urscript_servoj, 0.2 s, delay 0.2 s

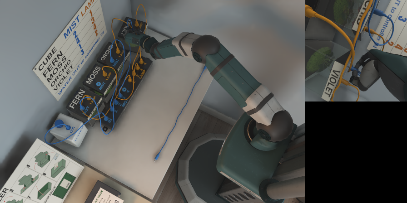R joints 13 71 76 -41 -76, 809 -200 157, 58 -73 -36, 79 62 2, 1, tips 18 35 106, 19 56 108, 6 45 62. Torso joints 725. Base. Camera 253 470 1361, 19 -31 -93, -83 -56 2
servoj([0.2233, 1.2419, 1.3271, -0.7189, -1.3233])
rq_move(253)
set_thumb([0.018, 0.035, 0.106])
set_index([0.019, 0.056, 0.108])
set_middle([0.006, 0.045, 0.062])
set_torso([0.725])
set_base([0.000, 0.000, 0.0000])

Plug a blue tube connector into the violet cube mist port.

servoj([0.2233, 1.2713, 1.3044, -0.7249, -1.3225])
rq_move(255)
set_thumb([0.022, 0.053, 0.095])
set_index([0.022, 0.039, 0.096])
set_middle([0.006, 0.045, 0.063])
set_base([0.000, 0.000, 0.0002])
